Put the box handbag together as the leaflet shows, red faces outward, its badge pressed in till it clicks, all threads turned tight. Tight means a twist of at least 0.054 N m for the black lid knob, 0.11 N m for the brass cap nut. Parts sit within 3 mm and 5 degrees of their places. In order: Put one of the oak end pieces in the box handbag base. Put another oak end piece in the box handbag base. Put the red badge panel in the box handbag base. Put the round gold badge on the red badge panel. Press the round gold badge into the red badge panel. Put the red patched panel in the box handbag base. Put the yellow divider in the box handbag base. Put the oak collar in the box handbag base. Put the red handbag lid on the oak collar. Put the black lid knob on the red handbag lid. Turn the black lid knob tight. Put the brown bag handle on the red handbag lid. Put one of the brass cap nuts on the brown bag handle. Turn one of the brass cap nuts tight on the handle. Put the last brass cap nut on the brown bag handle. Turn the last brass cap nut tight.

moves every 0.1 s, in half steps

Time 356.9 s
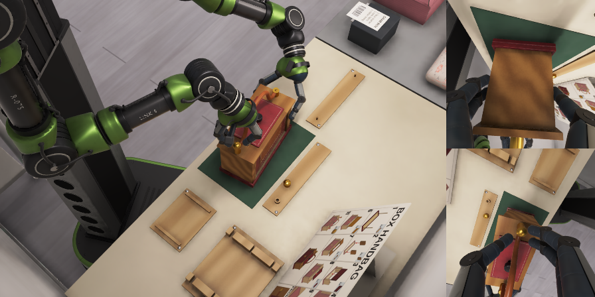C560 R496763410499600500402499518024t500479646i512520646m488520647e400708376 L523791454456559432584500445095t500557645i512444647m488444647e467703491

R502518499501438496500 Lt500492501i500507501m500507501
R499526498 Lt500493501i500506500m500506500
R499526498 Lt500495501i500504500m500504500
R498520499 Lm500503500
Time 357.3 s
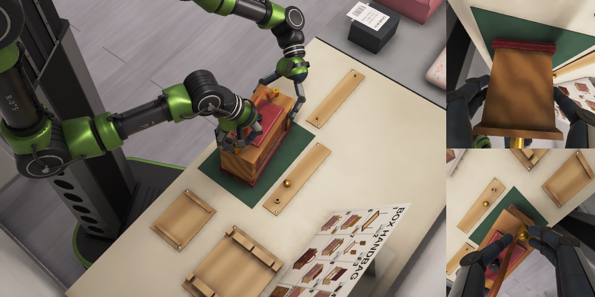C560 R497766410500600500401500483024t500479646i512520646m488520647e398708376 L523791454456559432584500445095t500557645i512445646m488445647e467703491

Lt500497501i500503501
Lm500502500
Lt500498500i500502500
Lt500494500i500505500m500505500
Lt500490501i500508501m500508501
Rt500504500i500496500m500495500 Lt500492501i500507501m500506501
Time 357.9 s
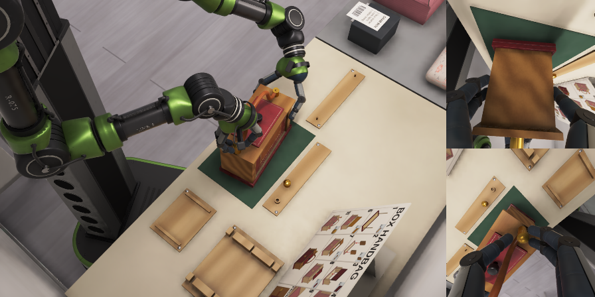C560 R497768410500600500401500483023t500479646i512520646m488520647e398708376 L523791454456559432584500445095t500557645i512445647m488445646e467703491

Rt500505500i500495500 Lt500494501i500505501m500505501
Rt500505500m500495500 Lt500496501i500504501m500504501
Rt500505500i500495500m500499500 Lm500503500
Rt500505500i500495500 Lt500495500i500505500m500504500
Rt500505500i500495500m500500499 Lt500491500i500507500m500507500
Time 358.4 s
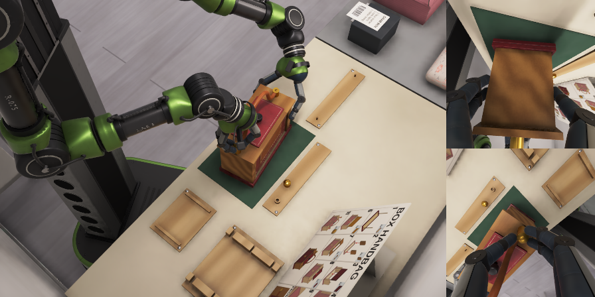C560 R496768410500600500401500483013t500485646i512515647m488517647e398708376 L523791454456559432584500445096t500557646i512444647m488445647e467703491

Rt500504498i500498499m500494498 Lt500489501i500509501m500509501
Rt500509496i500493497m500489497 Lt500491501i500507501m500507501
Rt500511494i500491496m500488496 Lt500494501i500505501m500505501
Lt500496500i500504500m500504500
Rt500511495i500491496m500488496 Lm500503500
Rt500512495
Lt500497501i500503501
Ri500491497 Lm500503501
Rm500488496 Lt500498501i500502501m500502501
Rt500513495 Lt500496500i500504500m500503500
R498498501500504500500t500513494i500490496m500487495 Lt500492500i500507500m500506500
R498498501500528500500t500514494 Lt500488501i500510501m500510501
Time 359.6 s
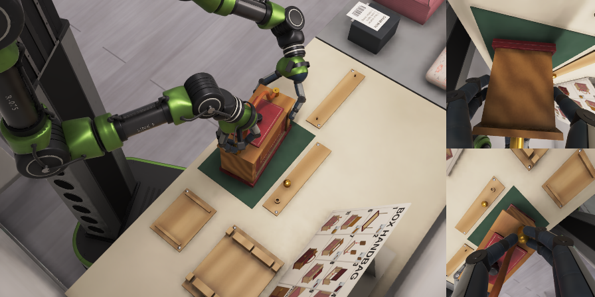C560 R497768410500600500401500483009t500487645i512512646m488515647e398708376 L523791454456559432584500445095t500557645i512445647m488445647e467703491

R496498501500556500500i500489496 Li500509501m500509501
R496498501500578500500m500486495 Lt500492501i500507501m500507501
R498498501500588500500t500516493i500489495m500485494 Lt500495501i500505501m500505501
R498498501500590500500 Lt500496500i500504500m500504500
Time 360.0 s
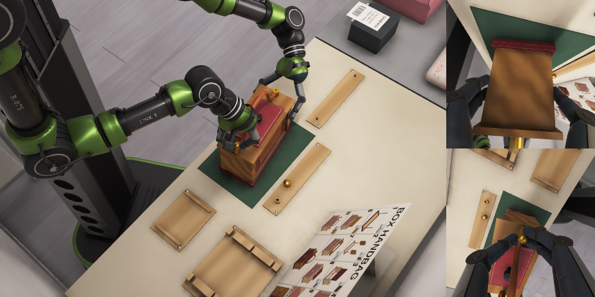C560 R496768409499600500403499525008t500488645i512512646m488515647e401708376 L523791454456559432584500445095t500557645i512444647m488444647e467703491

R498498501499592498500m500486495 Li500504500m500504500
R498498501498592499500 Lt500494500i500505500m500505500
R498498501498588499500 Lt500495501m500504501
R500498500498564501500 Lt500496501i500503501m500503501
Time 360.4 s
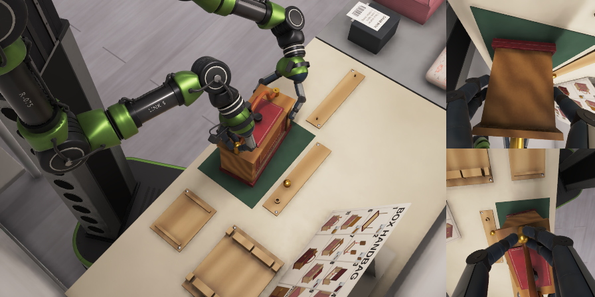C560 R496768409500600500424500565008t500488645i512511646m488515647e407709379 L523791454456559432584500445095t500557645i512444647m488444646e467703491

Lt500497501
R501498502500514500500 Li500502500m500502500
Lt500495501i500505500m500504500
Lt500491501i500508501m500507501
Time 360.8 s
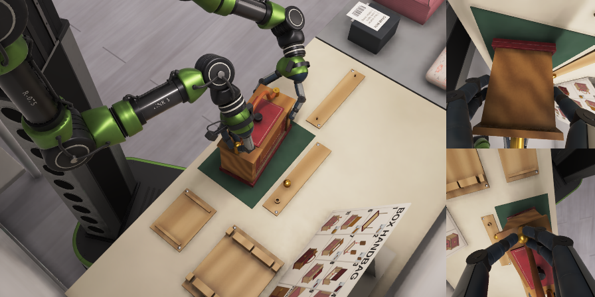C560 R496768409500600500434500575008t500488645i512511646m488515647e409709380 L523791454456559432584500445095t500557645i512444647m488445647e467703491

hold
Rt500508497i500495498m500492497 Lt500492501i500506501
Rt500501500i500499500m500499500 Lt500493500m500505500
Rt500499500i500501500m500501500 Lm500506500
Rt500498500i500503500m500503500
Rt500497500i500504500m500504500 Lt500494501i500505500m500505500
Rt500494500i500505500m500505500 Lt500495501i500504500m500503500
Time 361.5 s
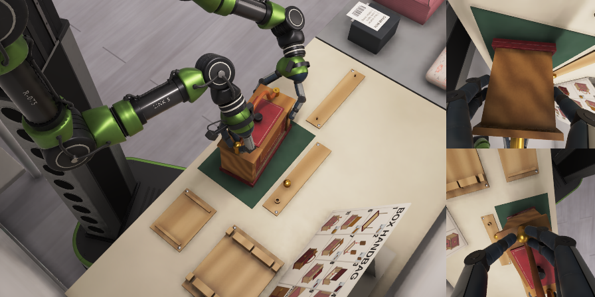C560 R496768409500600500435500576014t500485645i512515646m488518647e409709380 L523791454456559432584500445095t500557645i512445647m488445647e467703491

Rt500494500i500506500m500502500 Lt500496501i500503500
Rt500496500i500505500 Lt500497501m500502501
Ri500502500 Li500502500
Lt500498500
R498498499500498500500 Lt500494500i500504500m500504500
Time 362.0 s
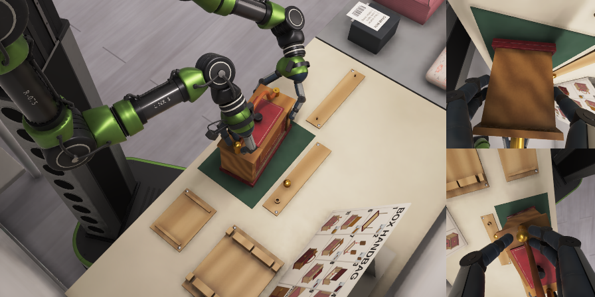C560 R496768410500600500435500576024t500479645i512521646m488520647e409709380 L523791454456559432584500445096t500557645i512444647m488444647e467703491

R498498499500492500500 Lt500491501i500507501m500507501
R498498499500470500500 Lm500507500
R498498501500438500500 Lt500494501i500505501m500505500
R498498501500410500500 Lt500496500i500504500m500504500
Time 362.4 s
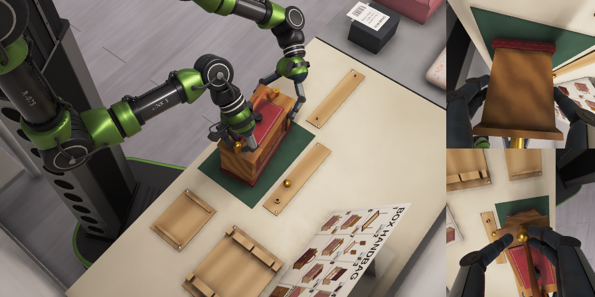C560 R496768410499600500424500565024t500479645i512521646m488520647e408709379 L523791454456559432584500445095t500557645i512444647m488445647e467703491

R498500501502392499500 Li500503500m500503500
R498498501501386498500 Lt500497500
R498498501501386498500 Lt500497501m500502501
R500498500501406496500 Lt500498501i500502501
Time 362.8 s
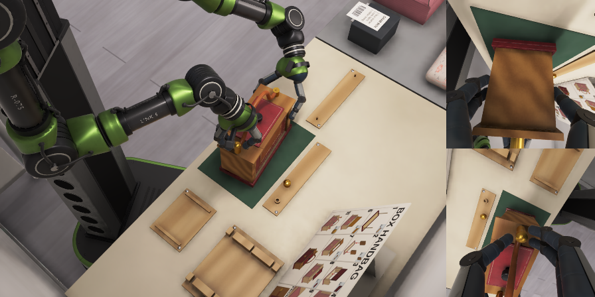C560 R496768410498600500400498509024t500479645i512521646m488520647e401708376 L523791454456559432584500445096t500557645i512444646m488444647e467703491

R502498499501440496500 Lm500502500
Lt500496500i500503500m500503500
Lt500492500i500506500m500505500
R498498499 Lt500489501i500509501m500508501
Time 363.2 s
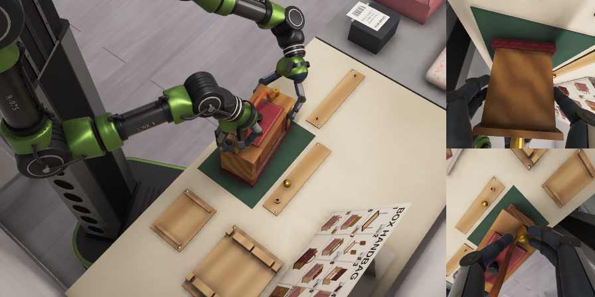C560 R497768410500600500401500483024t500479645i512521646m488520647e398708376 L523791454456559432584500445095t500557645i512444647m488445647e467703491

Lt500491501i500507501m500507501
Lt500495501i500505501m500505501
Lt500496501i500504501m500503501
Lt500497501i500503500m500503500
Lt500496501i500504500
Lt500492500i500507500m500506500
Lt500490501i500508501m500507501
Lt500491501i500507501
Lt500493501i500505501m500505501
Lt500495500i500504500m500504500
Rt500505500i500496500m500494499 Lt500496500
Li500505500
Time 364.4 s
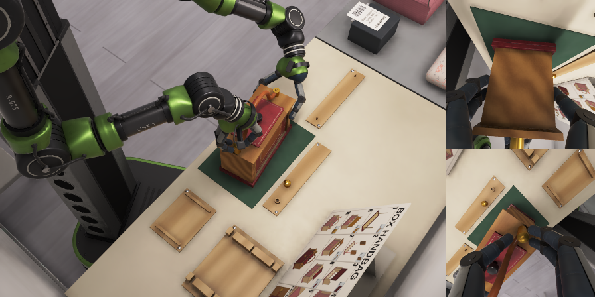C560 R496768410500600500401500483022t500480645i512520646m488519647e398708376 L523791454456559432584500445095t500557645i512444647m488445647e467703491

Rt500505500i500496500m500494500 Li500504501
Rt500505500i500496500m500498500 Lt500496501i500503501m500502501
Rt500505500i500496500m500501500 Lt500497501i500502501
Rt500502500i500496500 Lt500498501i500502500m500502500
Ri500501500m500498499 Lt500496501i500504500m500504500
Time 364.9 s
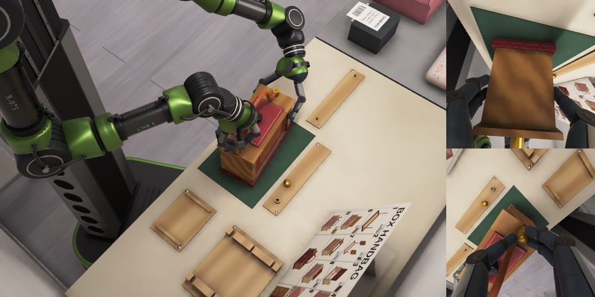C560 R496768410500600500401500483011t500487645i512515646m488515647e398708376 L523791454456559432584500445095t500557645i512445647m488445647e467703491

Rt500507497i500496498m500492498 Lt500492500i500507500m500506500
Rt500512494i500492496m500488496 Lt500488501i500510501m500509501
Ri500491497 Lt500489501i500508501m500508501
Lt500492501i500506501m500506501
Rt500510496i500493498 Lt500495501i500505501m500504501
Lt500496500i500504500m500504500
Li500505500
Lt500492501i500507501m500506501
Lt500493501i500506501m500505501
Lt500495501i500504501m500504501
Lt500496501m500503500
Lt500495501i500505500m500505500
R496498499 Lt500492501i500507500m500506500
Lt500490501i500508501m500508501
Lm500507501
R496500501 Lt500492501i500507501m500506501
hold
Lm500507500
R496498499500504500500t500511495i500492497m500489496 Lt500491500i500508500
R496500499500528500500t500513495i500491497m500488496
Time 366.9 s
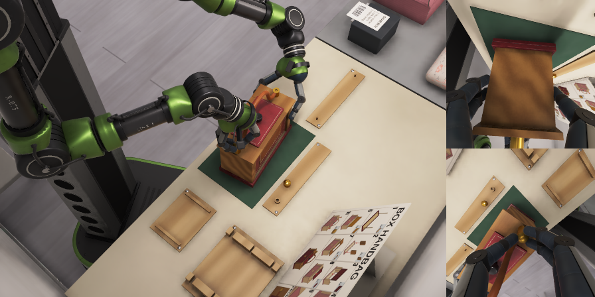C560 R496768410500600500401500483009t500488645i512513646m488515646e398708375 L523791454456559432584500445095t500556645i512445647m488445647e467703491

R494500500501556502500t500514494i500490496m500487495
R494500500500578500500t500515493i500490496m500486495 Lt500493501i500506501m500505501
R496500499500588500500m500487495 Lt500495501i500504501m500504501
R498500499500592500500 Lt500497501m500503501
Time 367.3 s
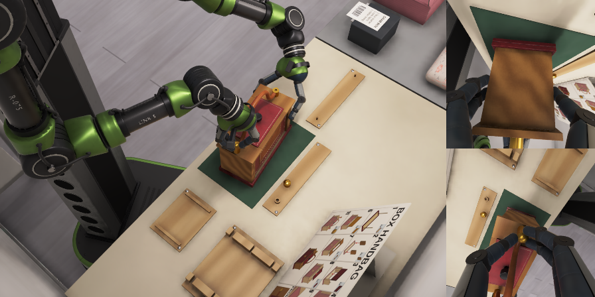C560 R496768410499600500402499519008t500488645i512512646m488514646e401708376 L523791454456559432584500445095t500556645i512444647m488444647e467703491

R498500499500592500500 Li500503500m500503500
R498500499498592501500 Lt500495500i500505500m500505500
R498500501498588499500 Lt500491501i500508501m500507501
R498500501498564499500 Lt500490501m500508501
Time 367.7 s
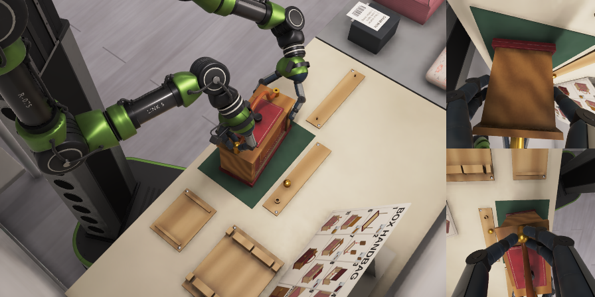C560 R496768409499600501424499564008t500488645i512512645m488514646e407709379 L523791454456559432584500445095t500557645i512444647m488445647e467703491

Lt500493501i500506501m500506501
Lt500494500m500505500
hold
hold
